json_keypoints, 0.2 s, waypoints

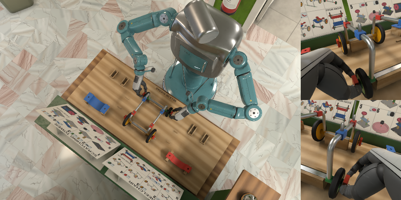R 495 -129 73, 2 49 -87, 100 -7 -1, 13, tips 16 28 124, 16 67 125, 7 44 64. L 497 92 72, 0 -54 -84, -100 0 -1, 12, tips 16 -28 124, 15 -66 125, 7 -45 63. Base. Camera 989 269 1808, -26 -18 -95, -59 81 1
{"right": {"points": [492.8, -187.6, 177.9, 479.3, -128.2, 73.3, 511.7, -130.4, 72.9], "thumb": [15.8, 28.3, 124.2], "index": [16.1, 67.4, 125.4], "middle": [6.6, 44.3, 64.1]}, "left": {"points": [496.3, 157.4, 172.7, 480.8, 92.4, 71.8, 512.7, 92.2, 72.0], "thumb": [15.7, -28.3, 123.8], "index": [15.2, -65.7, 125.2], "middle": [6.9, -44.8, 62.8]}, "base": [0.0, 0.0, 0.000]}

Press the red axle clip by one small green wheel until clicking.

{"right": {"points": [493.6, -179.8, 184.0, 479.3, -127.2, 75.8, 512.9, -129.5, 75.5], "thumb": [14.8, 26.3, 124.2], "index": [15.1, 67.4, 125.4], "middle": [6.6, 42.3, 71.1]}, "left": {"points": [496.8, 149.5, 180.7, 480.3, 92.1, 75.2, 514.4, 92.2, 75.3], "thumb": [15.7, -26.5, 123.8], "index": [15.3, -67.7, 125.2], "middle": [5.9, -43.8, 70.8]}}
